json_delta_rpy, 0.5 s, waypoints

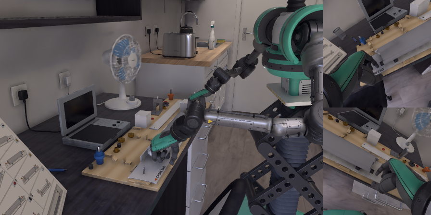R 389 -79 51, 4 21 -98, 97 -24 -1, 12, tips 15 27 124, 15 66 125, 6 44 74, -10 40 66, -22 39 59. L 490 336 51, -6 -19 -98, -97 25 1, 13, tips 15 -27 125, 15 -66 125, 6 -44 75, -10 -41 66, -22 -39 60. Base. Camera 423 1130 511, 10 -94 -33, -99 -10 0

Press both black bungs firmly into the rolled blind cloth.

{"right": {"position": {"x": 1.0, "y": 10.2, "z": 0.0}, "rotation": {"roll": -0.5, "pitch": 0.0, "yaw": 0.0}, "thumb": {"thumb_x": 0.1, "thumb_y": -0.2, "thumb_z": 0.0}, "index": {"index_x": -0.1, "index_y": 0.4, "index_z": -0.1}, "middle": {"middle_x": -0.1, "middle_y": -0.1, "middle_z": 0.0}, "little": {"little_x": 0.5, "little_y": 0.5, "little_z": -0.3}}, "left": {"position": {"x": -1.2, "y": -8.2, "z": 0.0}, "rotation": {"roll": 0.1, "pitch": -0.2, "yaw": 0.0}, "grip": 0.12, "thumb": {"thumb_x": 0.0, "thumb_y": 0.5, "thumb_z": 0.0}, "index": {"index_x": -0.2, "index_y": -0.4, "index_z": 0.0}, "middle": {"middle_x": -0.3, "middle_y": -0.2, "middle_z": -0.9}, "ring": {"ring_x": 0.0, "ring_y": 0.1, "ring_z": -0.9}, "little": {"little_x": 0.2, "little_y": 0.0, "little_z": 0.1}}, "base": {"forward": 0.0, "left": 0.1, "turn_left": 0.0}}
